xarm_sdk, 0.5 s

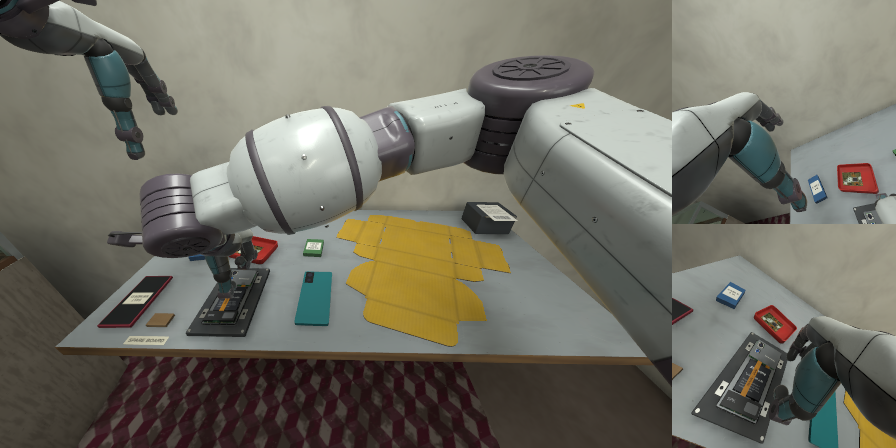R 657 148 885, 0 0 -100, 99 -16 0, 30, tips 24 23 135, 24 94 137, 9 54 93. L 731 247 1190, 35 2 -94, -94 0 -35, 119, tips 22 14 152, 30 -130 154, 6 -130 154. Base. Camera 268 -13 1247, 84 -12 -52, -14 -99 0
right.set_servo_cartesian([656.6, 147.8, 884.5, 179.9, -0.2, 80.5])
right.set_gripper_position(216)
right.move_thumb(24.4, 23.1, 134.8)
right.move_index(24.3, 93.5, 136.7)
right.move_middle(8.8, 54.1, 93.2)
left.set_servo_cartesian([731.4, 246.5, 1190.3, -159.8, 1.3, -89.8])
left.set_gripper_position(850)
left.move_thumb(21.5, 13.6, 151.9)
left.move_index(29.9, -129.6, 153.6)
left.move_middle(5.8, -130.1, 154.5)
base.move(0.0, 0.0, 0.0)

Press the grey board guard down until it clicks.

right.set_servo_cartesian([656.6, 147.8, 884.3, 179.9, -0.2, 80.5])
right.set_gripper_position(253)
right.move_thumb(75.8, 126.9, 91.0)
right.move_index(35.9, 174.4, 122.2)
right.move_middle(6.7, 188.1, 127.2)
left.set_servo_cartesian([731.4, 246.6, 1190.2, -159.8, 1.3, -89.8])
base.move(0.0, 0.1, 0.0)
